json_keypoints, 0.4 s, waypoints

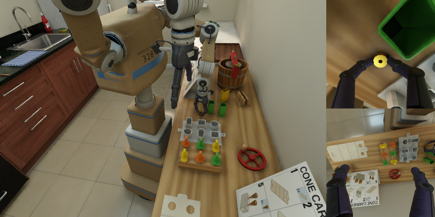R 342 -301 453, 0 0 -100, 0 100 0, 126, tips 0 -74 146, 0 74 147. L 332 93 17, 0 0 -100, 82 -57 0, 24, tips 0 20 146, 0 -20 146. Base. Camera 480 -727 760, -34 68 -65, 92 39 -6
{"right": {"points": [342.3, -301.1, 572.8, 342.1, -374.1, 452.8, 342.1, -228.0, 452.8], "thumb": [0.0, -74.4, 146.1], "index": [0.0, 73.7, 146.7]}, "left": {"points": [332.2, 93.8, 137.2, 350.2, 80.7, 17.2, 313.8, 105.9, 17.2], "thumb": [0.0, 20.4, 145.6], "index": [0.0, -20.4, 146.3]}, "base": [0.0, 0.0, 0.000]}

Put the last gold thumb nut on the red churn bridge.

{"right": {"points": [342.4, -301.2, 572.8, 342.2, -374.2, 452.8, 342.2, -228.1, 452.8], "index": [0.0, 73.6, 146.8]}, "left": {"points": [332.3, 93.5, 162.5, 343.8, 84.9, 42.5, 320.5, 101.0, 42.5], "thumb": [0.0, 5.3, 140.5], "index": [0.0, 2.9, 137.1]}}
